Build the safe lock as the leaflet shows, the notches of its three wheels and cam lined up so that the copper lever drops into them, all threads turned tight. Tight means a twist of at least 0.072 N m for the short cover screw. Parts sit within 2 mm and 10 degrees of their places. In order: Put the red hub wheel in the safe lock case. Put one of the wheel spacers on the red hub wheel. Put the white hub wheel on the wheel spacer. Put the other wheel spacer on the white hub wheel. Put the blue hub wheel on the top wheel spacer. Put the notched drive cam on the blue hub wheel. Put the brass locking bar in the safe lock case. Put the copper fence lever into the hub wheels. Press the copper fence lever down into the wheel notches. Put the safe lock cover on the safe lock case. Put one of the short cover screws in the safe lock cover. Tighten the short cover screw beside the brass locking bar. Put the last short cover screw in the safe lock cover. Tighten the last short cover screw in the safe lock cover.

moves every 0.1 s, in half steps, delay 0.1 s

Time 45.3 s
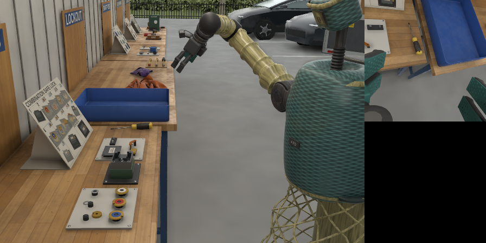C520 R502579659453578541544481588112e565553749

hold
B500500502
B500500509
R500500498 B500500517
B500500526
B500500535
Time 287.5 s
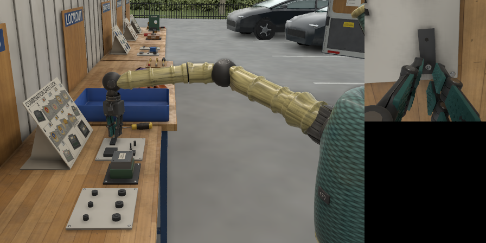C520 R427656651500600500406500533018e547586646

R500504500
R502502499
hold
hold
hold
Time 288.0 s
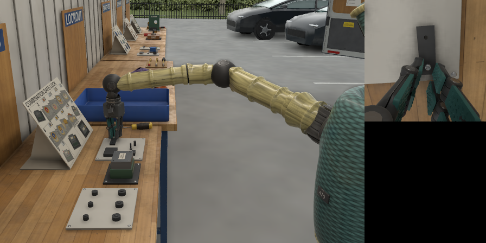C520 R427658651500600500406500533018e547587646

hold
hold
R500496494
R502494493
R502494493
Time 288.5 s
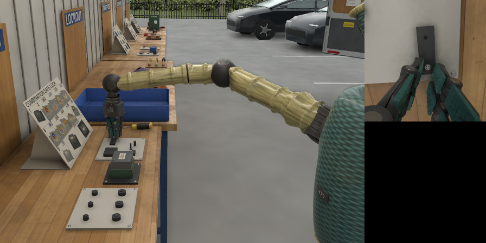C520 R427658651500600500406500533018e547587646

hold
hold
hold
R502502499
R502502499500500500483
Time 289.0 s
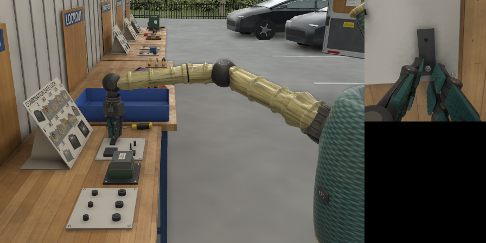C520 R427657650500600500406500533018e547586646

R500502500
hold
hold
hold
hold
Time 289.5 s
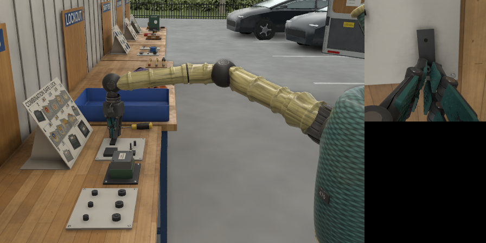C520 R427657650500600500406500533008e547587646

hold
R501502502
R501504504
R500506506
hold
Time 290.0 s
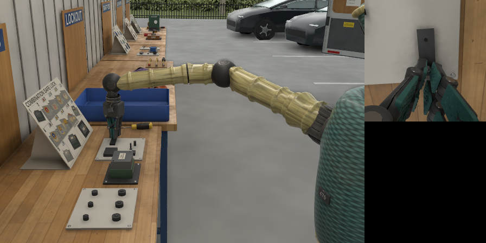C520 R427657651500600499406500533008e547587646

hold
R500504503
R500500503
R500498503
R500492503
R501488502
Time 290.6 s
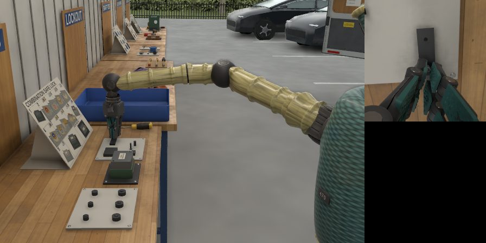C520 R427657651500600499406501533008e546587645

R501484502
R501480502
R500480500
R502482499
R500484497
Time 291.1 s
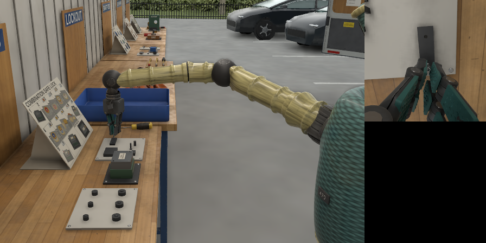C520 R427653651500600500406500533008e547586646

hold
R502494496
hold
hold
hold
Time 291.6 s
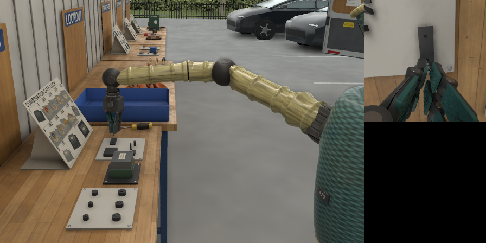C520 R427652652500600500406500533008e547585646

R500498497
R500486497
R502462496
R504440483500496500500
R506426464500490500500e503472495
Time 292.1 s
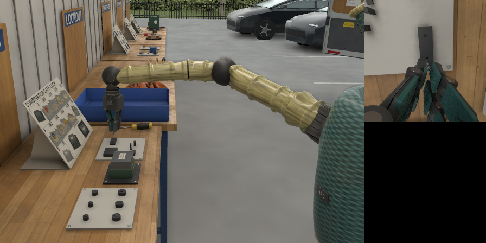C520 R427648652500600500406500533008e548584646

R508438435500484500500
R511462407502478499500
R514484392502474499500
R514492389499472498500
R515496391499472498500e496494495
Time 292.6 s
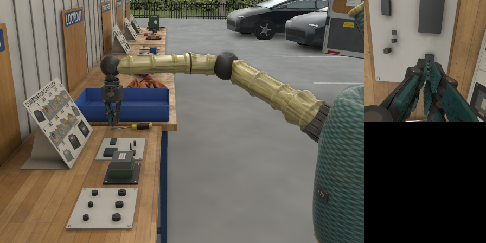C520 R429635633500600501401499517008e549578645

R514498392499472498500e494492492
R513500395497474500500e489494491
R513502398497474500500
R513500403497472500500
R512502406499472498500
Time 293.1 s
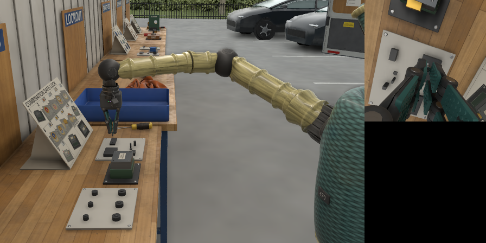C520 R433634602499600501400499491008e547575642

R513500398499472498500
R514494392499472498500e476482471
R515494391499472498500e474482469
R513500395498472501500e471488469
R510516419498474501500e477494475
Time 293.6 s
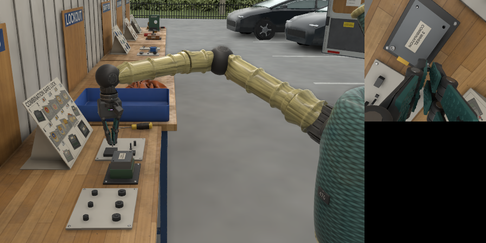C520 R437633575500600501407500464008e541571635

R507530452499478498500e483506486
R503528479499484498500e491510495
R501516492
R500504497
R502500499
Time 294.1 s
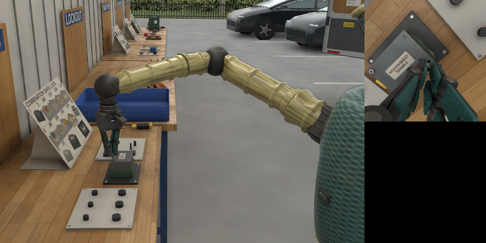C520 R438639562500600500414500449008e536571631

hold
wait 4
R500496497
hold
R502498499500498500500
hold
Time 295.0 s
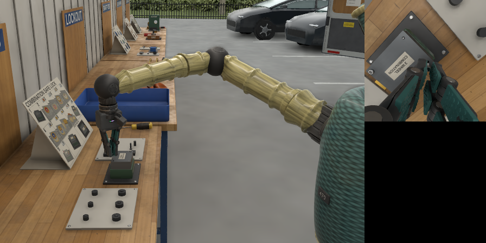C520 R438639562500600500414500449008e536571631

hold
R500504497
R502506496
R503504497
hold
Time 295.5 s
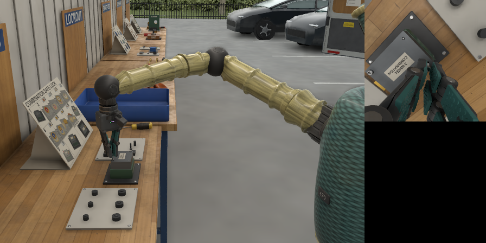C520 R438640562500600500415500448008e536572631

R502500499
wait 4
R500500497
R500502497
hold
R500504500
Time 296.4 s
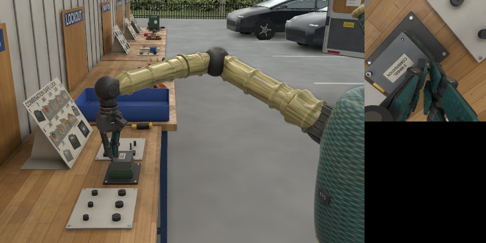C520 R439640562500600500415500448008e536572631

R500508500
R502510499
R502512499
R502510499
hold
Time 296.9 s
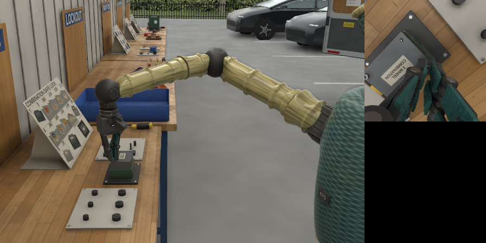C520 R439643562500600500415500448008e536573632

R500500500
hold
hold
hold
hold
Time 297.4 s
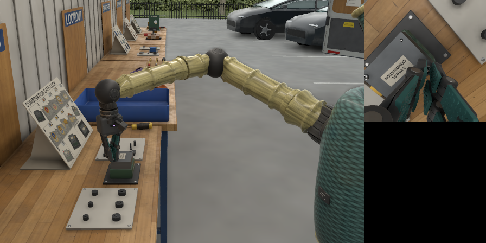C520 R439643562500600500415500448008e536573632

hold
R499498498500500500510
R499500498500500500505
R500504497
R500506497
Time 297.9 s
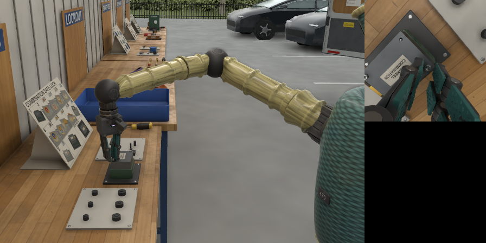C520 R439643562500600500415500448014e536573632

hold
hold
hold
R497498497
R496498493
R506498479
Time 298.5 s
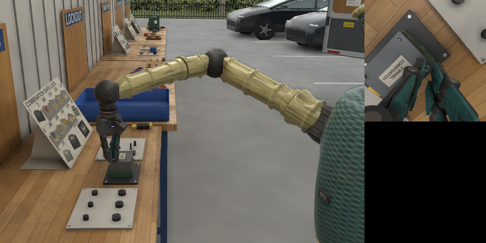C520 R438644561500600500415500448014e535574631

R517498465
R522498455
R523498459
R521498475498500501500
R514498498
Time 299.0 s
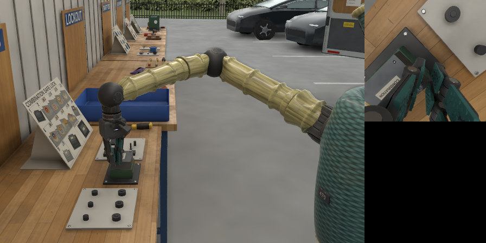C520 R443644554500600500414500448014e535572630

R501498523
R482498541
R473500552
R473502546
R477500525
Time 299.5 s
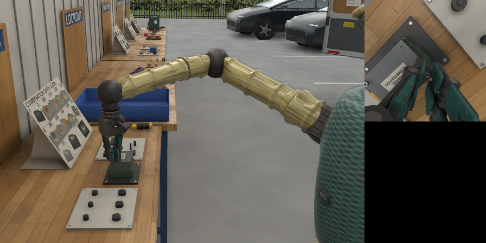C520 R440643561500600499415500448014e536574633

R484500503
R502498475e491488486
R521498456
R527498446
R527498451
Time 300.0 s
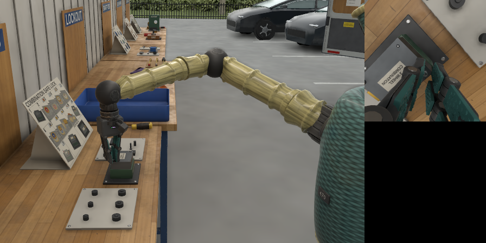C520 R440644558500600500414500448013e535573631

R525500471
R516500494
R499498524
R482498541
R473500549
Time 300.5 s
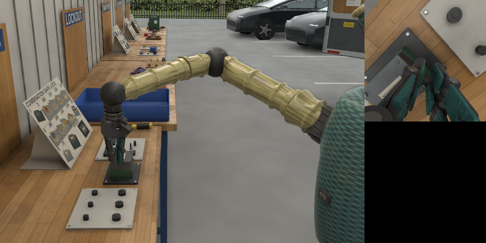C520 R443643556500600500415499448014e536573632

R475500547
R477500525
R484500500
R502498475e491488486
R519498458
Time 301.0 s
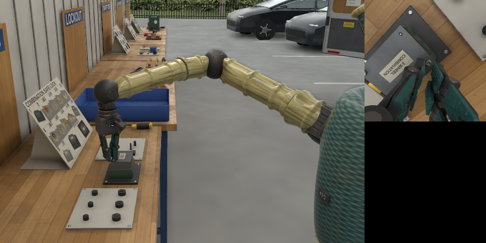C520 R437644563500600500414500448014e536575632

R527498448
R528498450
R525498471
R517498496
R499500524
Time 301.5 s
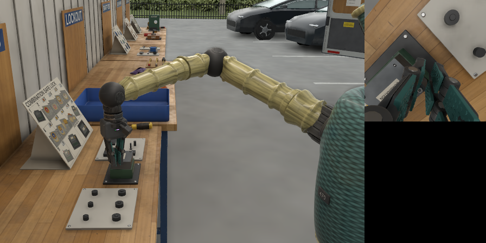C520 R444643553500600500415500448013e535572630

R482502541
R474502550
R475500547
R475498526
R483500501
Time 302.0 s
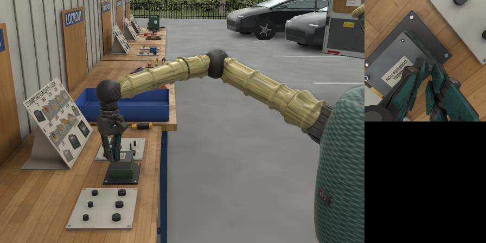C520 R439643563500600499415500448014e537575633

R498498478
R514498470e499486493
R520498480e506488500
R517498499e511498509
R503498519
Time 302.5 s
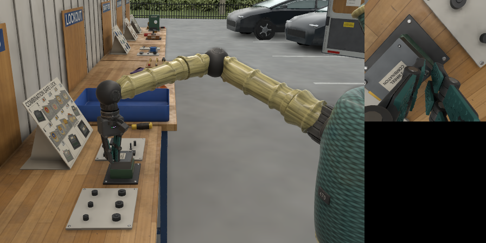C520 R440643560500600500415500448013e536573632

R488500529
R483500517
R486500499
R498498478
R512498471
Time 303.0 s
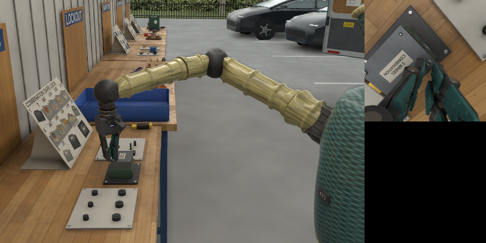C520 R437644563500600500414500448014e536574632

R517498480
R517498499
R503498519
R489500527
R483502517
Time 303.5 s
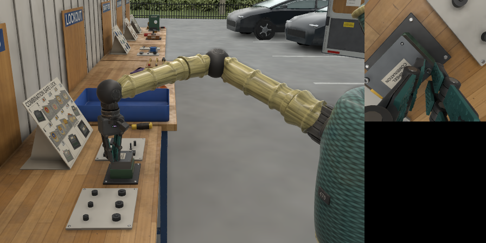C520 R439643562500600500415499448014e537574633

R486502499
R498498478
R512498471
R519498479
R517498496
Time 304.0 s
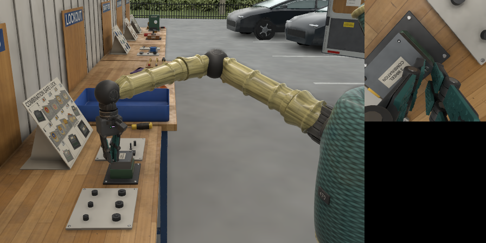C520 R439644560500600500415500448013e535574631

R503498519
R488498529
R483500517
R486500499
R498498478e491488486
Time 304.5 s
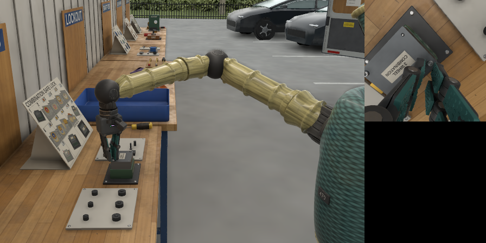C520 R438644563500600500414500448013e536575633

R512498471
R519498479
R516498497
R503498519
R489500527
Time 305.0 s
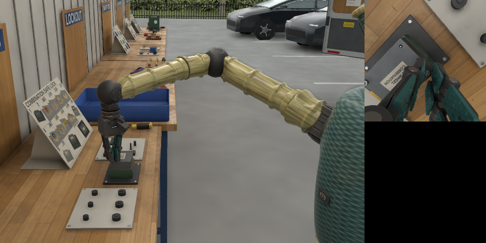C520 R440643560500600500415500448013e536573632

R483500517
R484502500
R499500480
R514498470
R517498480
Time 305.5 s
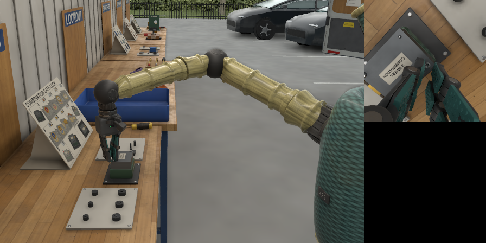C520 R438644562500600500415500448014e535574631

R516498497
R503498519
R489500527
R483500517
R484500500
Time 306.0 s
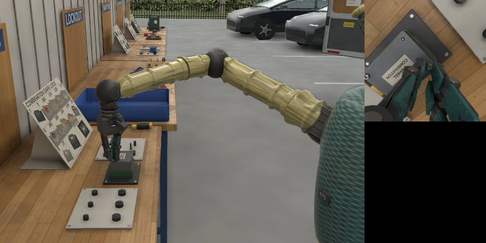C520 R439643563500600500415500448014e536574633

R499498480
R511498470
R511498475
R504498486
hold
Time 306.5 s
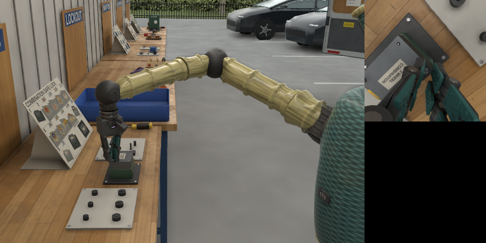C520 R439644560500600500414500448014e535574631

hold
R502498499
R504498502
R501498507
R496498511
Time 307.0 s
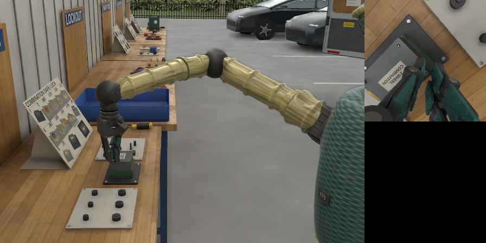C520 R440644560500600500415500448013e536574632

R495498509
hold
hold
hold
R502506499
R502510499e502494499
